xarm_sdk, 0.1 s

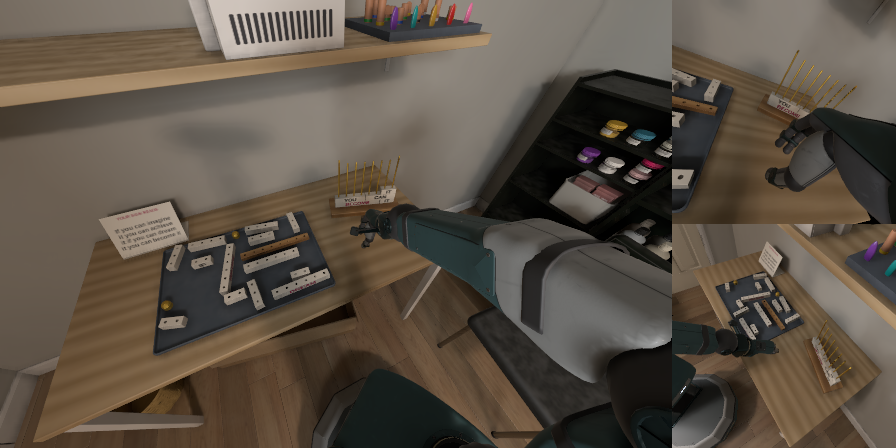R 384 386 913, -11 19 -98, 86 52 0, 33, tips 15 23 124, 24 70 125, 6 71 125. Base. Head 35 49. Camera 4 218 1437, 54 38 -75, 58 -81 0
arm.set_servo_cartesian([383.9, 386.4, 913.1, 179.9, -12.5, 121.2])
arm.set_gripper_position(288)
arm.move_thumb(14.8, 23.1, 124.0)
arm.move_index(24.2, 70.3, 125.2)
arm.move_middle(6.0, 70.9, 125.1)
base.move(0.0, 0.0, 0.0)
head.move(35.5, 48.6)

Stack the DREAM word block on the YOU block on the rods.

arm.set_servo_cartesian([339.8, 420.2, 897.9, 179.9, -12.5, 127.2])
arm.move_thumb(14.7, 23.2, 124.0)
arm.move_index(24.2, 70.1, 125.2)
arm.move_middle(6.0, 70.9, 125.0)
